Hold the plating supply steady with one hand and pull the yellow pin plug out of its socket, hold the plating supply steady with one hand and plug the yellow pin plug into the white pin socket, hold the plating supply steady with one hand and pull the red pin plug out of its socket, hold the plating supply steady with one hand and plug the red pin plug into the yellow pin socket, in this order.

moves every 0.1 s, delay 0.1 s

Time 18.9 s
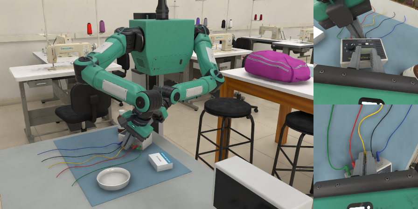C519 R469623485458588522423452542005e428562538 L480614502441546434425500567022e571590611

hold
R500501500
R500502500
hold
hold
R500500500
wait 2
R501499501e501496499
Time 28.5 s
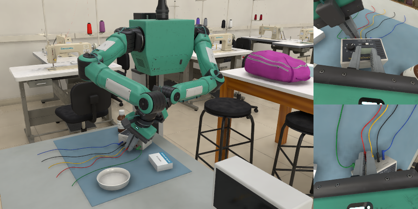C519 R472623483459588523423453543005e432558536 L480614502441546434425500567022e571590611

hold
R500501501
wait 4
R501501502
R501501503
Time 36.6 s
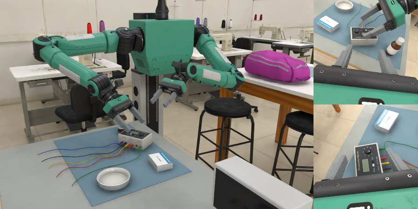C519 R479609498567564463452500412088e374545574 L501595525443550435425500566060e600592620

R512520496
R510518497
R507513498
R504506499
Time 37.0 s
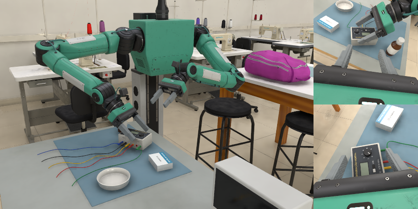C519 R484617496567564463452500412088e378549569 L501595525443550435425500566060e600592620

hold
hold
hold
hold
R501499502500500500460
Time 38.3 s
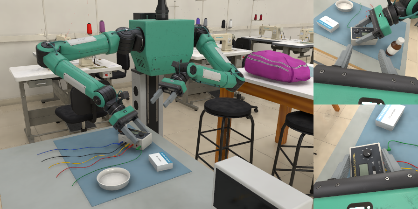C519 R484619495567564463451500413070e379550568 L501595525443550435425500566060e600592620

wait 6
R500494501
R498491501499501500500
R491488497499503500500
R481489493500505500500
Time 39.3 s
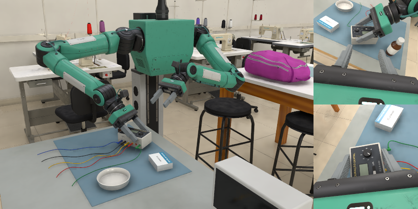C519 R484617495567564462451500413070e379549568 L501595525443550435425500566060e600592620

R469491488500507500500
R460495485500510500500
R455497483500511500500
R455499483500511501500
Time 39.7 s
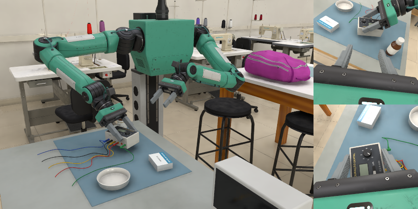C519 R470614489562564455441500420070e375545573 L501595525443550435425500566060e600592620

R461501485500510501500
R469504488500508500500
R481507493500505500500
R491508497
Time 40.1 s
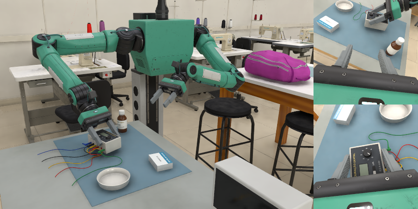C519 R456616483556564448432500427070e372542577 L501595525443550435425500566060e600592620

R498505501
R500502502
hold
hold
R500499502500500500530
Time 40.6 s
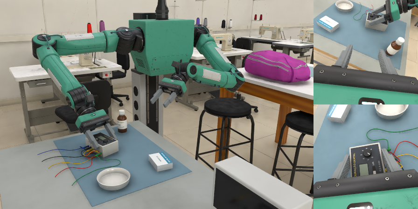C519 R453619482555564447430500428070e372543577 L501595525443550435425500566060e600592620

hold
hold
R501499501
hold
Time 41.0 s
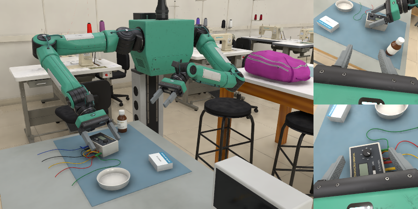C519 R453619482555564447430500428100e372543577 L501595525443550435425500566060e600592620

hold
R501496502
R501492502
R500483503
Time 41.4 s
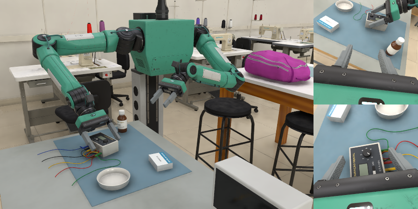C519 R453619482555564447430500428100e372543577 L501595525443550435425500566060e600592620

R498472504
R495462507
R491456511e489491519
R489454514e488492523 Le500497498
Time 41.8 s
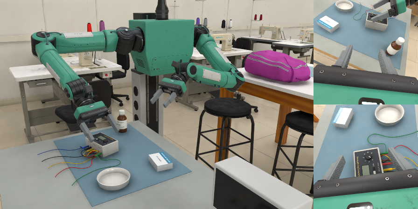C519 R452608483555564446430500429100e369539581 L501595525443550435425500566060e600592620

R488453515
R489460513
R492473510
R496483506
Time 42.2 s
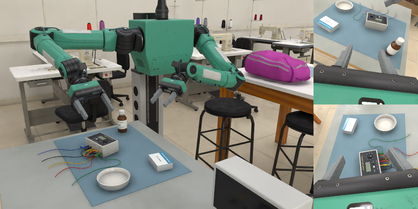C519 R447592487555564446430500429100e364535591 L501595525443550435425500566060e600591620

hold
hold
R501498501
hold
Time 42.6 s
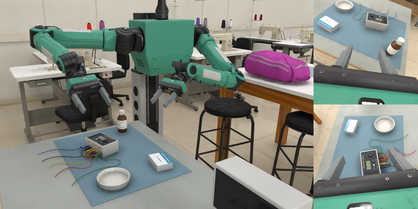C519 R446586489555564447430500429100e363534593 L501595525443550435425500566060e600591620

hold
hold
hold
hold
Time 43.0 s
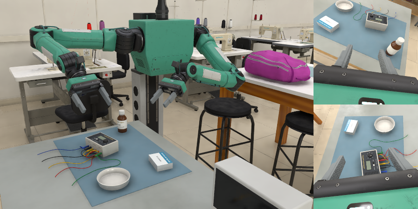C519 R446586489555564447430500429100e363534593 L501595525443550435425500566060e600591620

hold
hold
hold
hold
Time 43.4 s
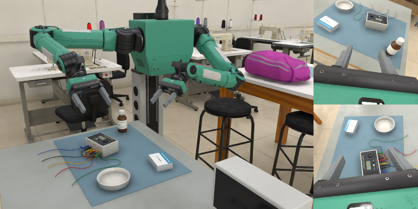C519 R446586489555564447430500429100e363534593 L501595525443550435425500566060e600591620

done
